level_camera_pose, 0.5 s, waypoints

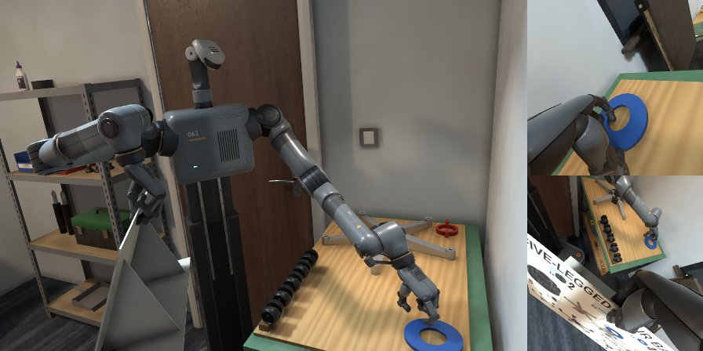R -330 310 828, -49 87 -8, 85 50 15, 0, tips 17 40 123, 24 53 124, 6 53 124, -14 43 56. L 344 681 858, 0 100 0, -56 -1 83, 28, tips 17 -15 108, 27 -77 109, 6 -43 75, -13 -41 67. Base. Camera 1545, -3 28 96, 99 10 0
R417578457451587492585550515000t500500500i500500500m500500500r500500500 L586670464500600500444499583028t500500500i500500500m500500500r500500500 B500500500

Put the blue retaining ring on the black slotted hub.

R417577457450586491585550515000t508540477i498473485m500485491r500499500 L586678464500600500444500583029i500499500m500499500
